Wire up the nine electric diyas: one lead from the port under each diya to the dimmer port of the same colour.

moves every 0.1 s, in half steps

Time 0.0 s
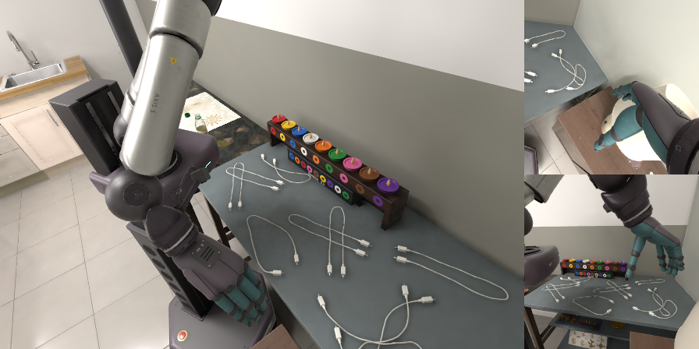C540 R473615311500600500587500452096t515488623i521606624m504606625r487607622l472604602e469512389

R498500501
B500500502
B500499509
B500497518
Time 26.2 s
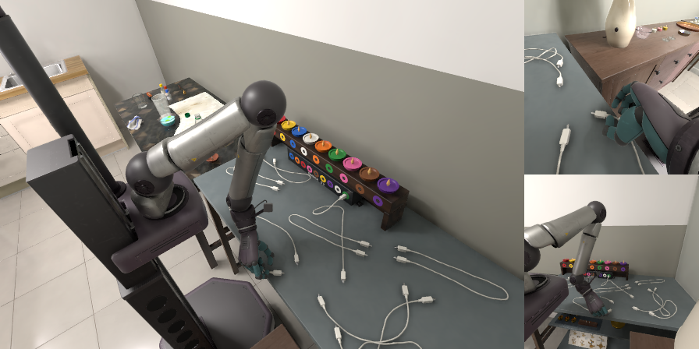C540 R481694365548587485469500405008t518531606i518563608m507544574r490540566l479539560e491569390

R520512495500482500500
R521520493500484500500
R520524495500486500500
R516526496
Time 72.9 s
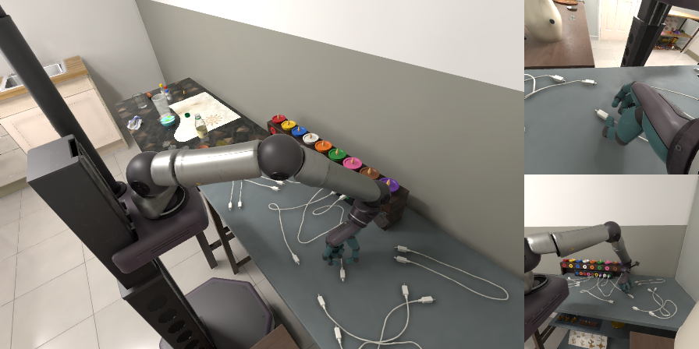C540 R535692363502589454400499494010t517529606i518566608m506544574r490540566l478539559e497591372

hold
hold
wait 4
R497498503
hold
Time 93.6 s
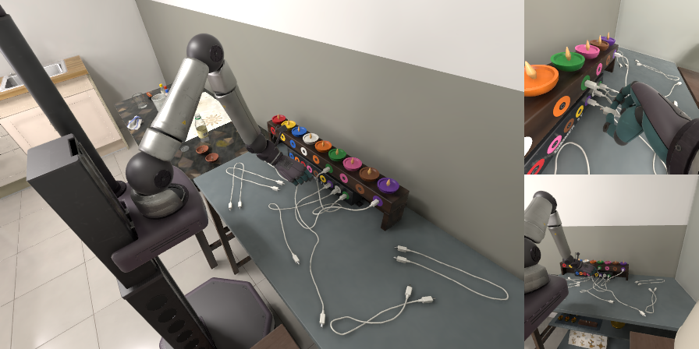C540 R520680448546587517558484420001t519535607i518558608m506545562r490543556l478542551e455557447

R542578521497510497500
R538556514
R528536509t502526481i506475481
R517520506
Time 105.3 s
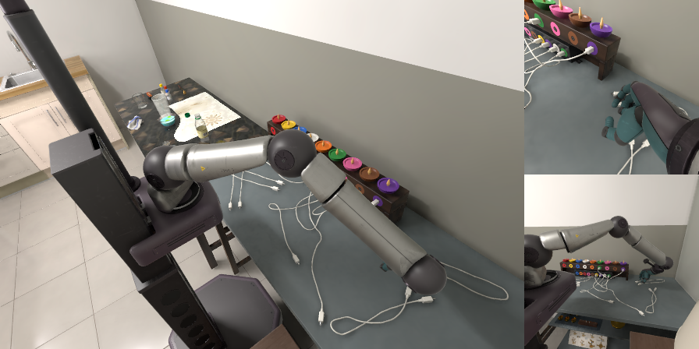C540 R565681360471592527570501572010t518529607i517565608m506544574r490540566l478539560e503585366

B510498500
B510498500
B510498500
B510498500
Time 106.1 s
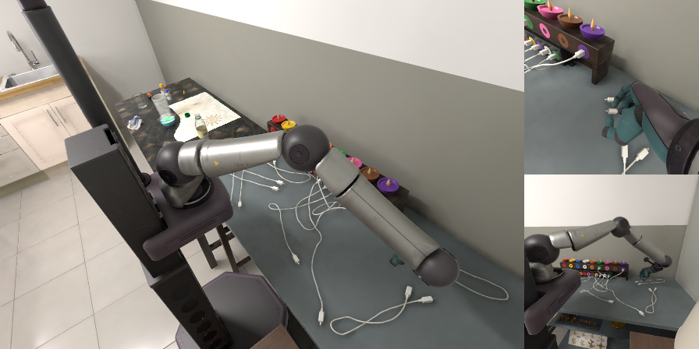C540 R572681363471592527570501572010t518529607i517565608m506544574r490540566l478539560e511585369

B506498500
B505499500
B505500500
B504500500
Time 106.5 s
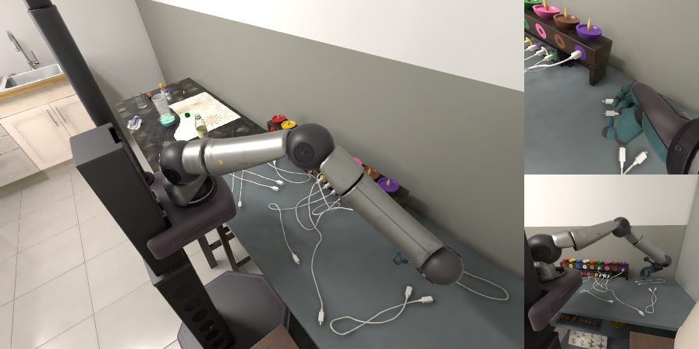C540 R574681364471592527570501572010t518529607i517565608m506544574r490540566l478539560e513585370

hold
hold
hold
hold
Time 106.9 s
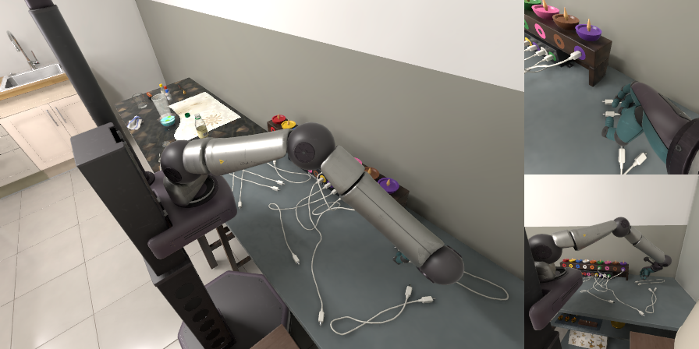C540 R575681364471592527570501572010t518529607i517565608m506544574r490540566l478539560e514585371

hold
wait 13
R517506500499498499500
R537518501
R551542504499496496500
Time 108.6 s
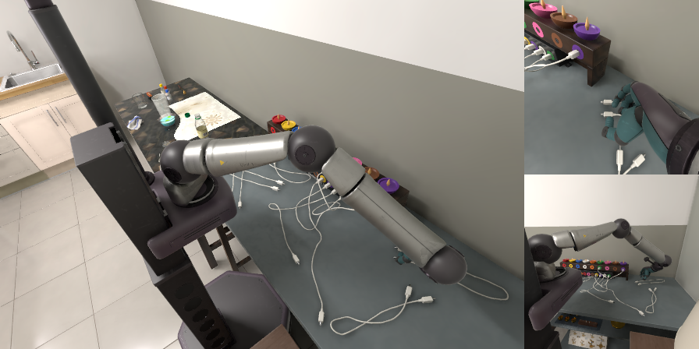C540 R577682364471592526569501572010t518529607i517565608m506544574r490540566l478539560e514588370

R552562508499496496500
R534564512
R512552513
R500530508499498499500
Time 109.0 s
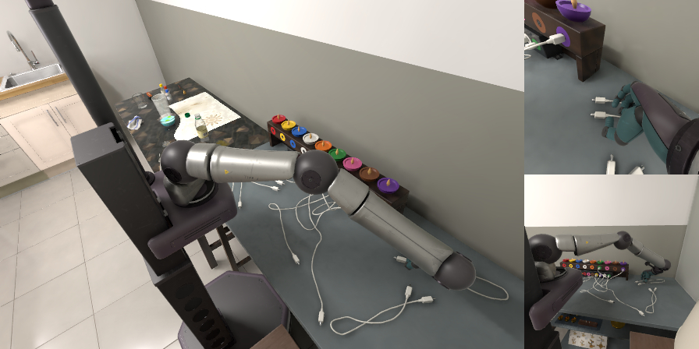C540 R584691365472593526568500574010t518529607i517565608m506544574r490540566l478539560e515603369

hold
hold
hold
hold
R494504503501496499500
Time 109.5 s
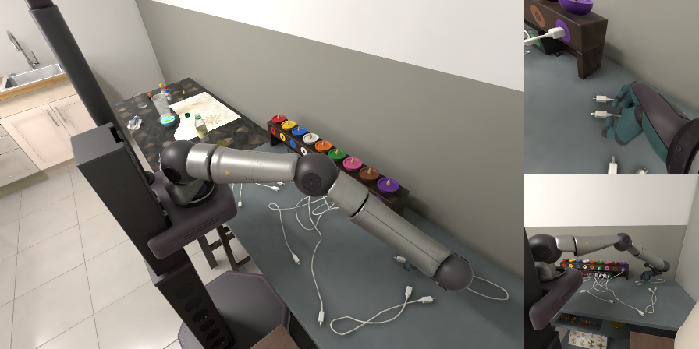C540 R584693366472593525567500574010t518529607i517565608m506544574r490540566l478539560e516604369

R490512504501494499500
R487522507501492499500
R487528507500492500500
R488526508
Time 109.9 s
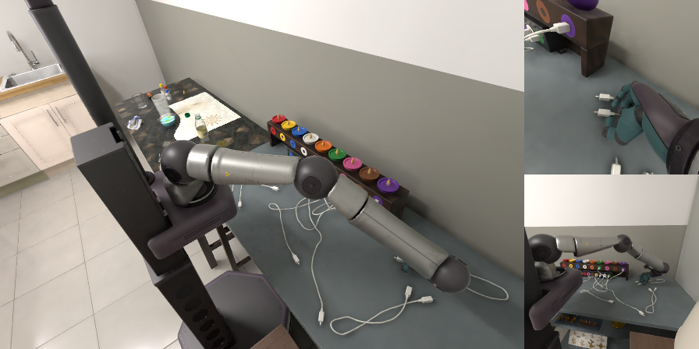C540 R583696366472593525565500576010t518529607i517565608m506544574r490540566l478539560e516607369

R490520507
R488514508
R488508508t500505500i501495500
R490504507
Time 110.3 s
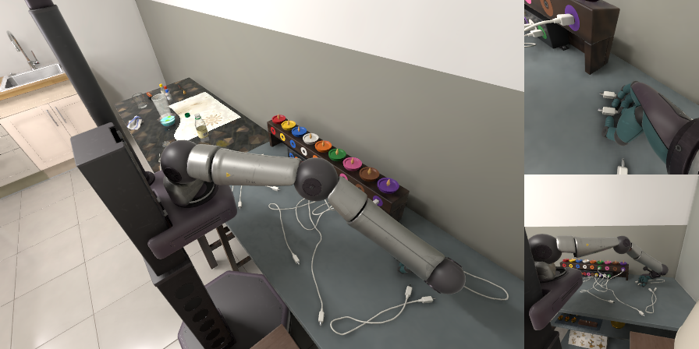C540 R581700367471593524563500577009t518530607i518564608m506544574r490540566l478539560e516608369

Ri501495500
Ri501495500
Rt500501500i500495500
Rt500501498i500496498
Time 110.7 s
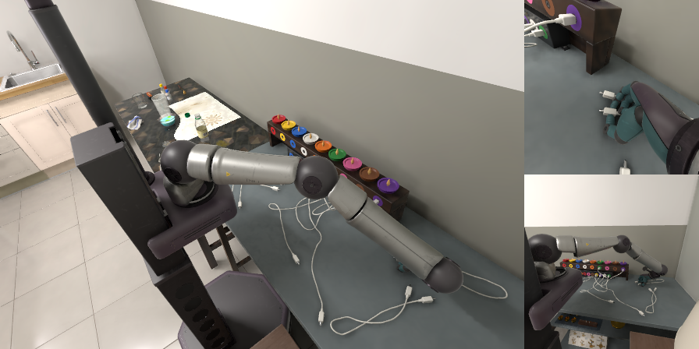C540 R580700368471593524563500577002t518533607i519559609m506544574r490540566l478539560e516607370

Rt501511493i502488492m500500498r500500498l501500498
Rt502520487i504482486m500500497r500500497
Rt501515491i503485490m500500497l501500497
Rt501513494i503487493m500500497r500500497
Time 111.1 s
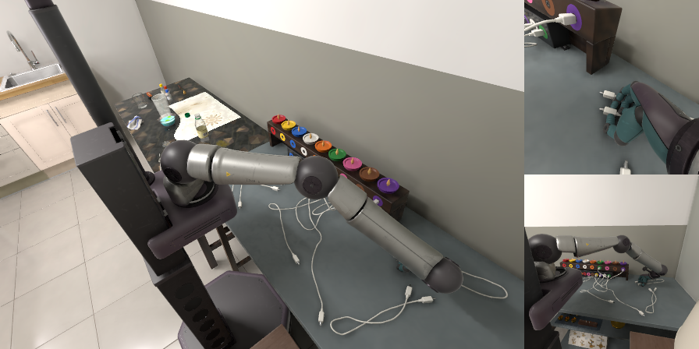C540 R580700368471593524563500577001t518534606i519558608m506544572r490540564l479539558e516607370

Rt501511495i502488494m500500497r500500497l501500498
Rm500500497r500500497l500500498
Rm500500497r500500497l500500498
hold
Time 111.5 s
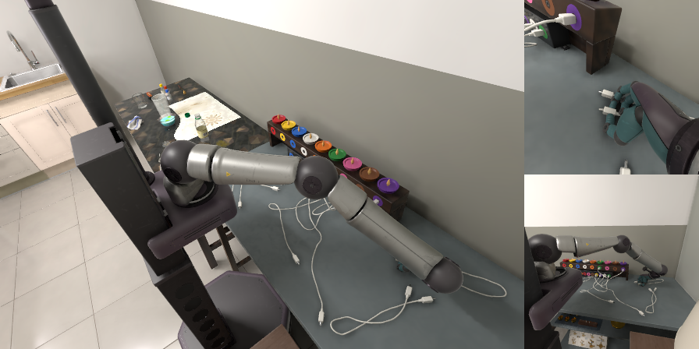C540 R580700368471593524563500577001t519534606i521557608m506544568r491540560l479539555e516607370

Rt500511494m500500497r500501497l500501498
R499492501
R497482500
R493460501500504500500m500501498r499501499l500501498
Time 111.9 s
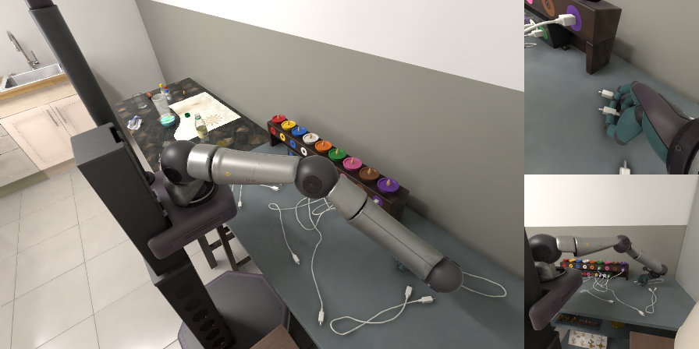C540 R580699368471593524563500577001t519534606i521557608m506544565r491541557l479540553e516606370

R487438501500510500500
R472416505500520500500e492378518
R453406509500530500500r500501499e481350524
R437400515500540500500e467332529
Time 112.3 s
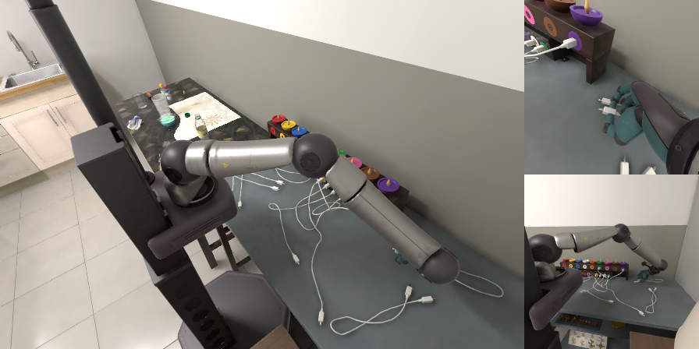C540 R577688368474593526570500571002t519534606i521557608m506545563r490542557l478541551e515589373

R427404522500550500500
R420412532500560500500t500514492i500486491r500501500l500501500
R415424542501570501500t501516491i501484489
R412434553501578501500t502519489i502482487
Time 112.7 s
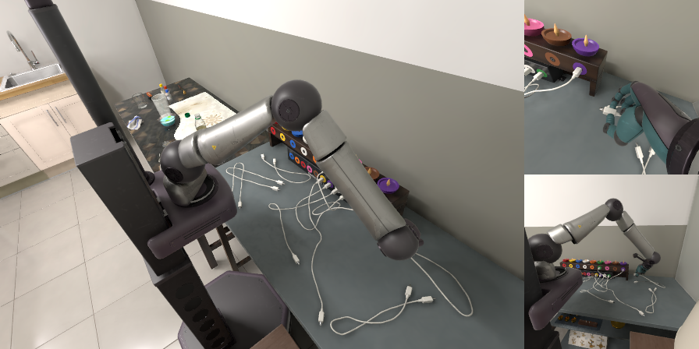C540 R566673373484593533589499545002t518534606i519557608m506545563r490543556l478542551e506562379

R412446558501582501500t503521487i504480485
R416460566501586501500t502523484i505478483
R422476569500586503500t502524483
R430492572500584503500e444440592
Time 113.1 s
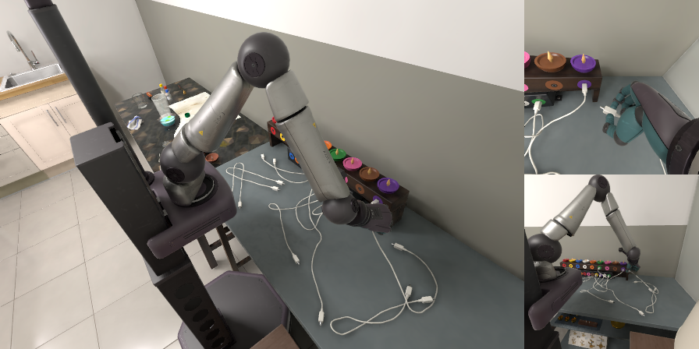C540 R555665383502592538600498499002t519534606i519557608m506545563r490543556l478542551e493543388

R437504570500580503500i505477482e461466628
R446510571500578503500e469486653
R453508567500578503500e466500670
R459510567499578501500e455514683
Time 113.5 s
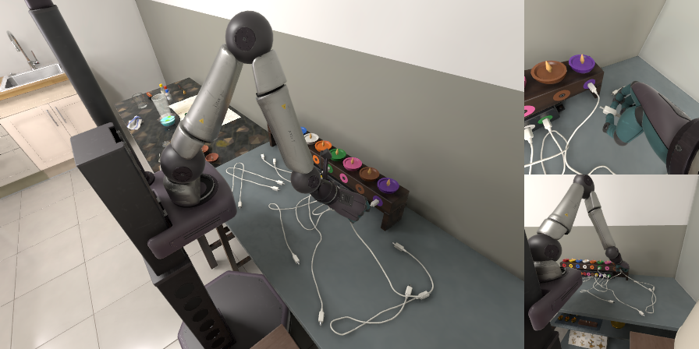C540 R546667395516593534590500456001t519534607i519557608m506545563r490543556l478542551e487539410

R466514566500578500500e444534697
R477522569500574497500e432556702
R498528568500562497500e434576686
R521530566500546497500e443584658
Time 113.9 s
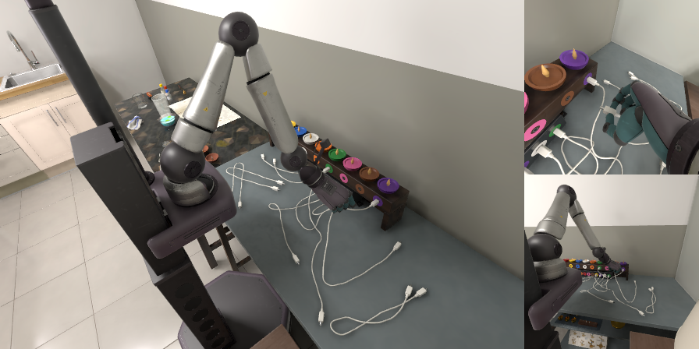C540 R542670405528593524565500424001t519534607i519557608m506545563r490543556l478542551e478546441

R541526558500526497500e464578614
R548520545t501522486i504479484r500501499
R543510531t500517489i503482488m500501498r499501498l500500499
R531504518t500513492i503486491
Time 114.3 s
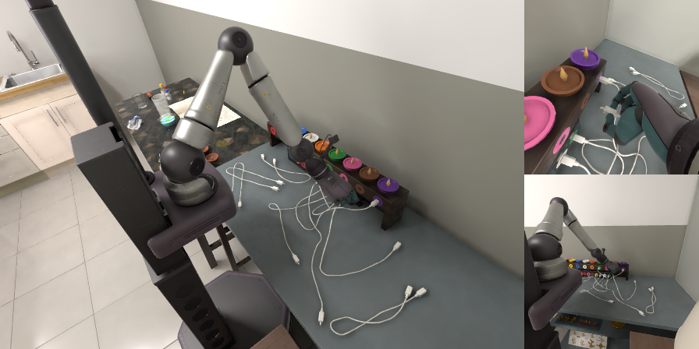C540 R549674414532593521556500417001t519534607i519557608m506545562r490544555l478542551e474556455

Rt500511494i502488493
R506500503i502488492
Rm500500501r500500501
hold
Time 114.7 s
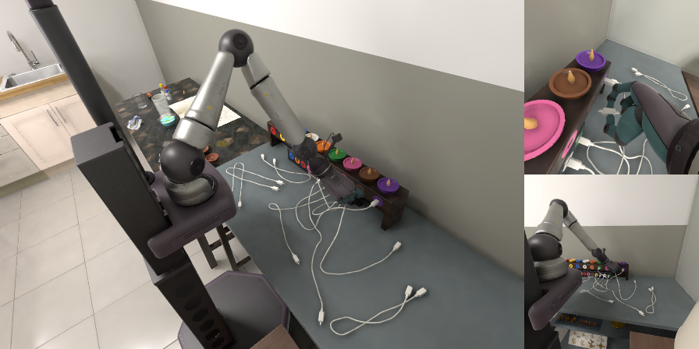C540 R551674415532593521556500417002t517534607i527555608m506546561r489544555l478542550e473558457

hold
hold
Rt504512493l501500501
R500500494
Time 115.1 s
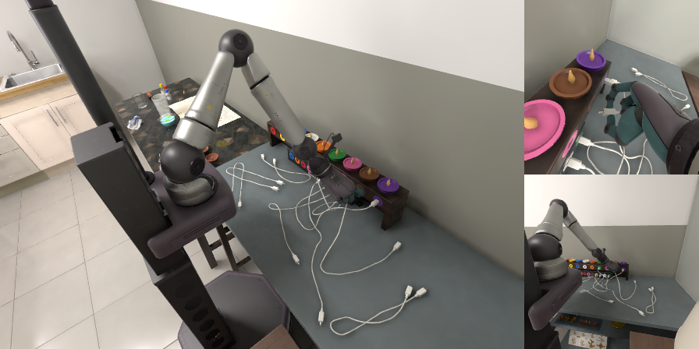C540 R551674415532592521556500417001t516534607i527555608m506546562r490544556l478542550e473558457

hold
R500500494
hold
Rt505512493i494489492
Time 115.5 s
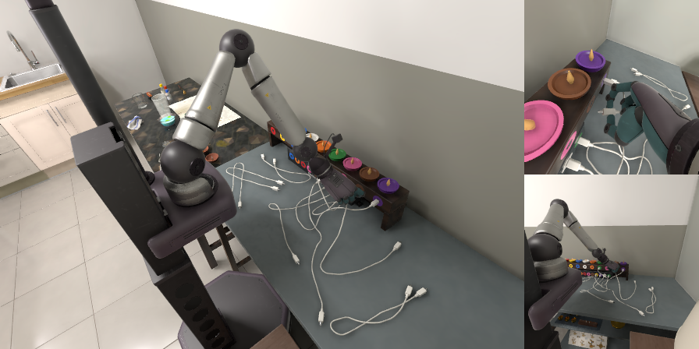C540 R551674415532592521556500417001t517534607i527555608m506546562r490544556l478542551e474558456

hold
hold
Ri500489493
Ri501490494
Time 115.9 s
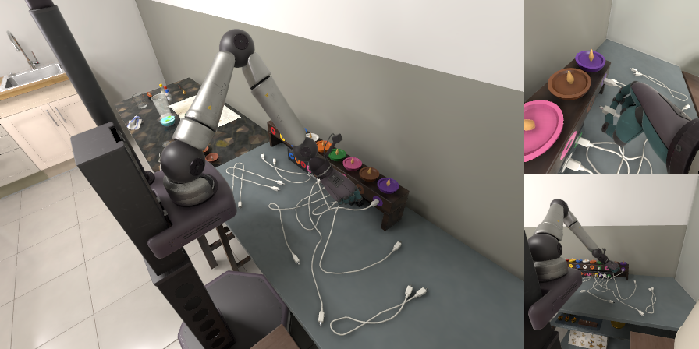C540 R551674414532592521556500417002t521534607i519557608m506546562r490544556l478542551e474557456

hold
hold
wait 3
R506500500498492504500
R513498502497486508500
